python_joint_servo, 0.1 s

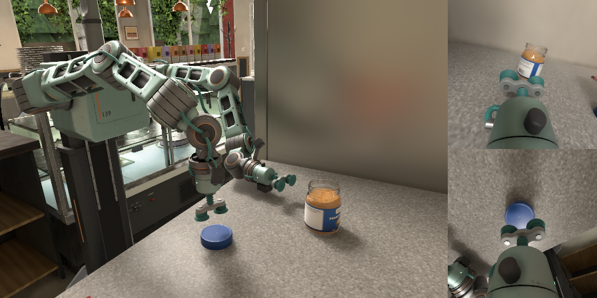R joints 107 -11 -39 48 -59 -41 -109, 703 -225 68, 5 0 -100, -39 -92 -2, 40. L joints 92 1 32 68 -22 56 129, 775 15 60, 97 -25 0, -25 -97 0, 40. Torso joints 662. Camera 1076 -688 419, -55 77 -32, 82 57 -5
right.servo_j([1.862, -0.199, -0.685, 0.841, -1.036, -0.716, -1.910])
right.gripper.move(0.040)
left.servo_j([1.608, 0.019, 0.556, 1.190, -0.378, 0.982, 2.253])
left.gripper.move(0.040)
torso.move(0.662)

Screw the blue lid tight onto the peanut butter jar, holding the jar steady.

right.servo_j([1.863, -0.200, -0.685, 0.843, -1.036, -0.715, -1.910])
left.servo_j([1.565, -0.011, 0.611, 1.051, -0.313, 0.891, 2.270])
